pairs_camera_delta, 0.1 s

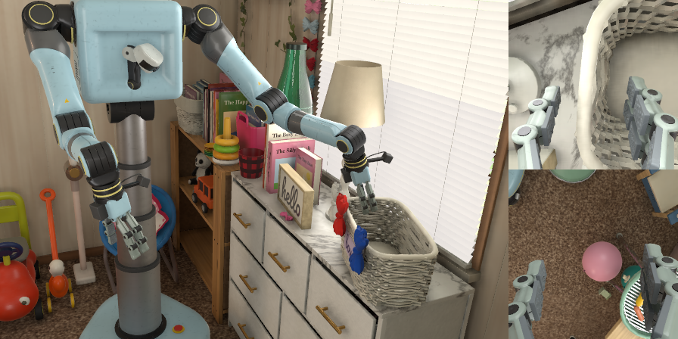R -301 183 1180, 15 89 43, 77 17 -62, 86. L 339 102 1521, 30 81 50, 10 50 -86, 62. Camera 757, 4 -93 -36

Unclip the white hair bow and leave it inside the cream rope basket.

R: position x=+0 y=+0 z=+0 | L: position x=+9 y=+21 z=+14 rotation rx=-0.1 ry=+0.2 rz=-0.1
